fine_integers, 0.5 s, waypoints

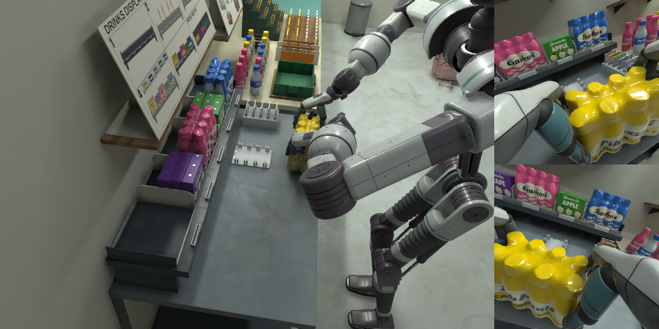R 452 -304 95, 4 27 -96, 99 -12 1, 63, tips 19 -1 153, 20 111 154, 8 54 81. L 472 -117 93, -2 -27 -96, -100 10 -1, 64, tips 19 1 154, 20 -112 157, 9 -55 80. Base. Camera 562 1095 1089, 8 -74 -67, -99 -15 5
45221,-30400,9525,-22082,-19550,-3101,6282,1919,-56,15321,2046,11121,15448,850,5411,8068,47231,-11743,9329,19643,-21683,2826,6372,1917,67,15417,1991,-11200,15679,851,-5490,8002,0,0,0

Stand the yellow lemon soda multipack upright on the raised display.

45551,-28351,11605,-22026,-19579,-3174,4836,2253,4232,15091,2566,7256,15056,850,5613,7881,47078,-13758,11413,19656,-21683,2771,4931,2301,-3719,15350,2353,-8111,15750,851,-5576,7814,-15,1,-2
